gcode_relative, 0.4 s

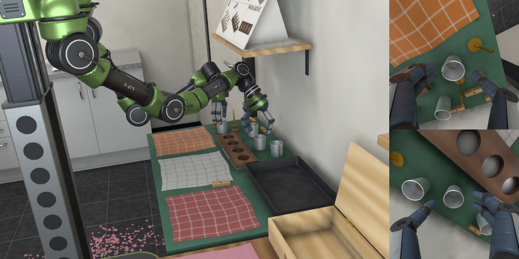R 691 23 81, 1 -1 -100, -70 72 -1, 65, tips 0 -42 146, 12 41 146, -12 41 146. L 593 259 66, 0 0 -100, 53 85 0, 65, tips 0 42 145, 12 -41 146, -12 -41 146. Base. Camera 260 -1405 695, 12 92 -37, 98 -16 -10

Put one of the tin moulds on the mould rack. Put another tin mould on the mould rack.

T1 G91 G1 X2.7 Y1.4 Z-23.0 A0.0 B0.1 C0.4 S66.0
T2 G91 G1 X0.4 Y0.2 Z-12.8 A0.0 B0.0 C0.0 S65.2
